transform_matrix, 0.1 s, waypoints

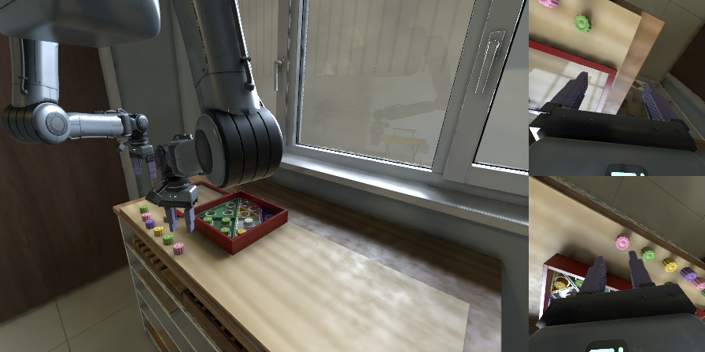R 128 -46 832, 0 0 -100, -46 89 0, 40. L 270 360 870, 0 0 -100, 0 100 0, 94. Base. Camera -236 -567 1206, 79 51 -35, 55 -84 1
right matrix: -0.889 -0.457 0.003 0.128 -0.457 0.889 0.000 -0.046 -0.003 -0.002 -1.000 0.832; gripper: 0.040
left matrix: -1.000 0.000 0.000 0.270 0.000 1.000 0.001 0.360 0.000 0.001 -1.000 0.870; gripper: 0.094
base: 0.000 0.000 0.000

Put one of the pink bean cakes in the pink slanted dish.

right matrix: -0.820 -0.572 -0.001 0.111 -0.572 0.820 0.002 -0.038 0.000 0.002 -1.000 0.806
left matrix: -1.000 0.000 0.000 0.270 0.000 1.000 0.000 0.360 0.000 0.000 -1.000 0.870
